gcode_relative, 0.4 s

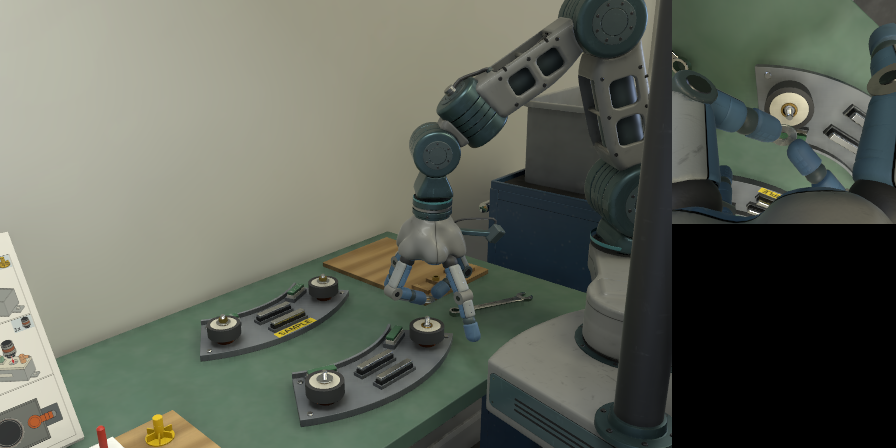R 336 138 75, 3 0 -100, 0 100 0, 15, tips 0 -16 128, 103 0 153, 0 17 128, -102 0 153. Camera -448 787 582, 80 -49 -34, -53 -85 -4

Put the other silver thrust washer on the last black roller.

G91 G1 X-2.5 Y3.3 Z-17.0 A-0.5 B0.9 C0.1 S0.0
M100 (middle) 0.0 -0.8 -1.1
